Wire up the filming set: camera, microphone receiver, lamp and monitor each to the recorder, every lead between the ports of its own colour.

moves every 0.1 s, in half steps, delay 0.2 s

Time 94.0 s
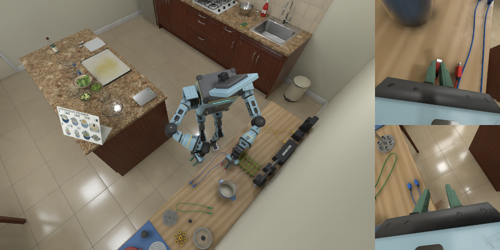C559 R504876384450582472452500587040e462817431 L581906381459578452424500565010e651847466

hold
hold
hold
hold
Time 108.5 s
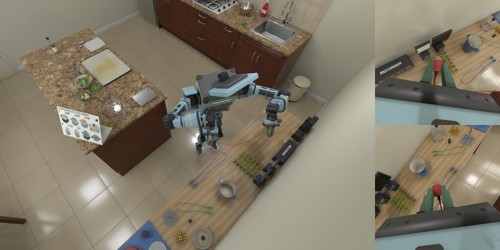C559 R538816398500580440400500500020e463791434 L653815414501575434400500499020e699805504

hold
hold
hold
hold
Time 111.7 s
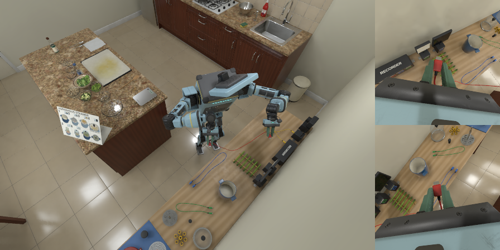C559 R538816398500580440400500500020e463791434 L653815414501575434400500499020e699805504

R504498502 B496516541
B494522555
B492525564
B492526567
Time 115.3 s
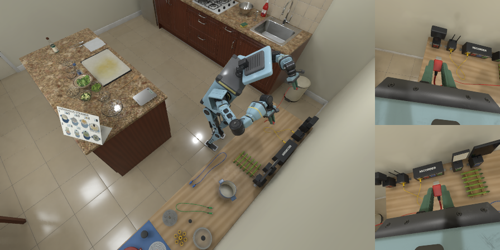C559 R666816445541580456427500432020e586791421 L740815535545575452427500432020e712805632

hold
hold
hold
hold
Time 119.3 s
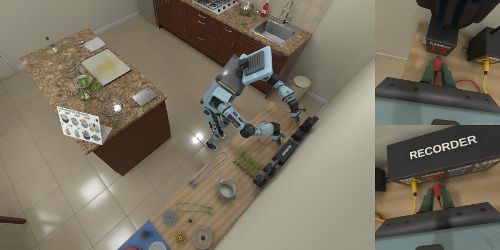C559 R710900438540582459428500430020e619832436 L774900500544578455428500430020e711841589

hold
L502502500
L506504498
L510504496500502500500
L510504494
L508502492
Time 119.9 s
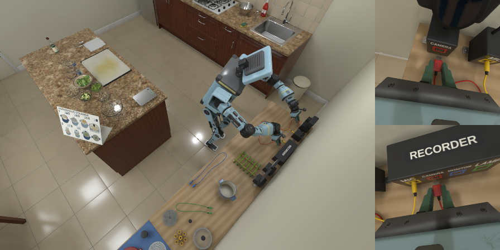C559 R710900438540582459428500430020e619832436 L775901500544578455428500430020e710841588

L508502492
L508500492
L508500492
L508500492
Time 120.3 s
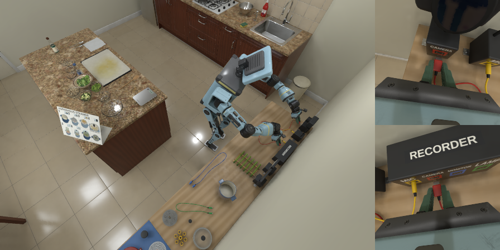C559 R710900438540582459428500430020e619832436 L776901498544578455428500431020e710841585

L508498490
L508498490
L508502492
L510500490
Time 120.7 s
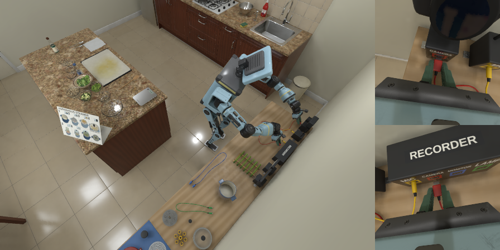C559 R710900438540582459428500430020e619832436 L778901497544578454428500431020e709841582

L512500488
L514500486
L518502482
L520502480
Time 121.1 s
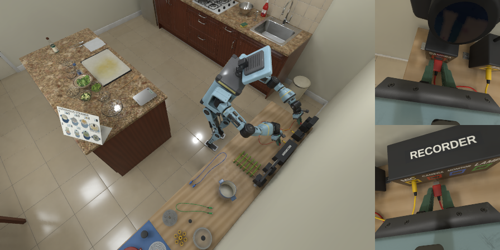C559 R710900439540582459428500430020e619832436 L779901496543578455428500431020e708840579

L518502480
L504502498498500498500
hold
hold
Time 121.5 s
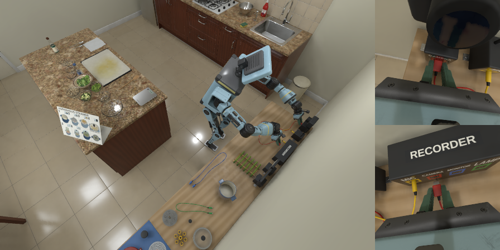C559 R710900439540582459428500430020e619832436 L780901495542579456428500431020e707840575

hold
hold
hold
L502500498498500498500
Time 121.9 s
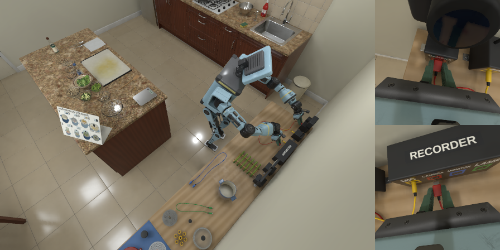C559 R710900438540582459428500430020e619832436 L780901495543579455428500431020e707840576

L500500500
hold
hold
R500500500
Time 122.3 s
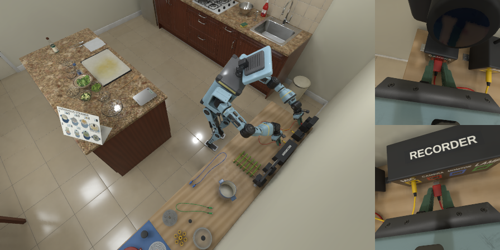C559 R710901438540582459428500430020e619832436 L780901495543578455428500431020e708840578

R502502498
R506506496
R508506496
R508506496
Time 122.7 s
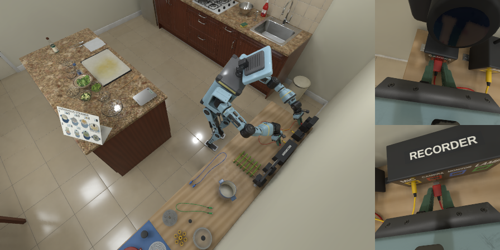C559 R711901438540582459428500430020e619832436 L780901495543578455428500431020e708840578

R506502494
R506502494
R508500494
R508500492
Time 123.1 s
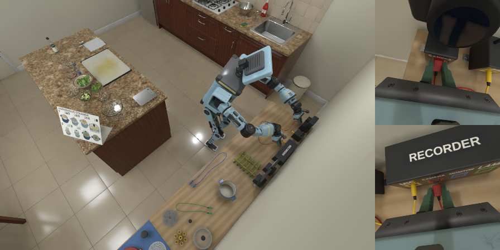C559 R712902437540582459428500430020e620833438 L780901495543578455428500431020e708840578

R510498490
R512500486
R514502484
R514502482
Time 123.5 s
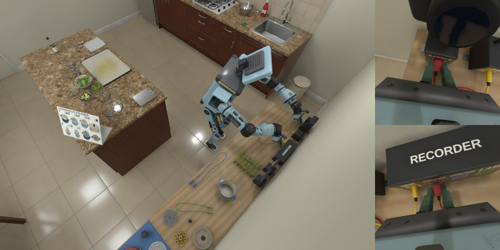C559 R713902436539582459428500430020e621833438 L780901495544578455428500431020e707841577

R516502480
R518502476
R502502498500500500500 L502502498
R496502504498500498500 L502502498500500500500
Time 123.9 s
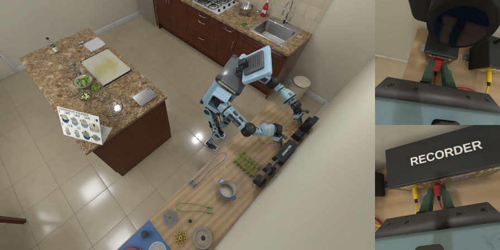C559 R714902435539583460428500430020e621833439 L780901495544578454428500431020e707841577

hold
hold
hold
hold
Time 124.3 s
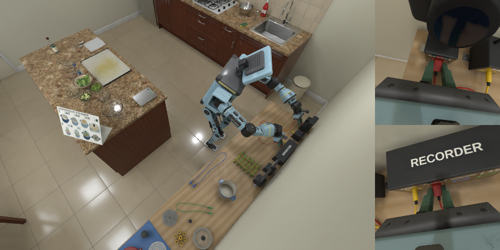C559 R714902435540582459428500430020e621833439 L780901495544578455428500431020e708841578

R496502506500500500500
R494502506
hold
hold
R498502504502500502514 L500500500500500500514
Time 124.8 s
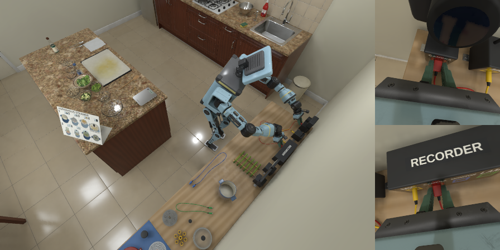C559 R714902435541581458428500430020e621833438 L780901495544578455428500431020e708841578

R500498502 L498496504
R500484502 L494480506
R496462504 L492460508
R488444512 L486440516
R480432520500502502505 L476428526500500500506
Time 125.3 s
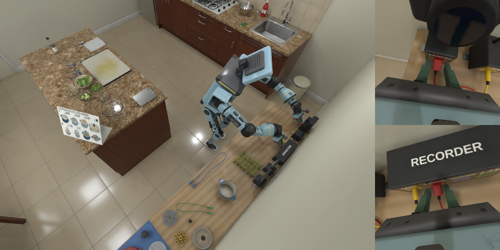C559 R714899436540582459428500430034e620831438 L779898496544578454428500431034e710839582

R472424532 L462422538
R460426542502502500504 L448426547500500500503
R442430539502508500500e474460474 L430432545500506500500
R428434529500514502500e470460474 L412440531500512500500
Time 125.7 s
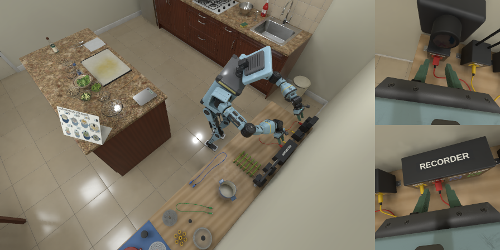C559 R710887440540582458428500431039e618826434 L774885501544577455428500431040e713834593

R412448505500526502500e464470474 L398458509502518502500
R402464483500538500500 L390472487502524502500
R396480465498544500500 L384484473504528502500
R394488455498546500500 L382492469504530502500
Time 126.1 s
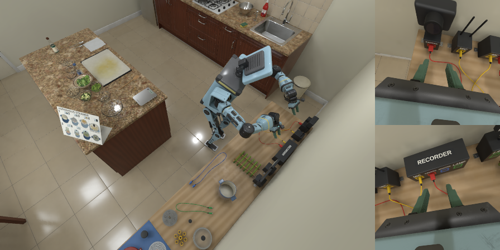C559 R695873445535582455421500438043e611818429 L756872507541577452423500436043e715830609

R394490453498548500500 L384492467502530502500e502494484
R392492455498548500500 L384492467502530502500
R392492455496548500500e444484477 L384490469502530502500
R392490455496548502497e444462479 L382492469504530502497
